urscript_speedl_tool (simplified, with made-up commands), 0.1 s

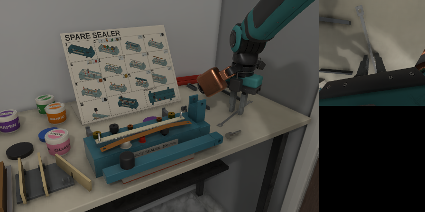R 249 367 712, 0 100 0, 75 0 -66, 19. Camera 379, 0 45 89, 100 0 0

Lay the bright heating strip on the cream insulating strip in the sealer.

speedl(in_tool([0.001, 0.001, 0.000, 0.00, 0.00, 0.00]), a=5)
rq_move(254)
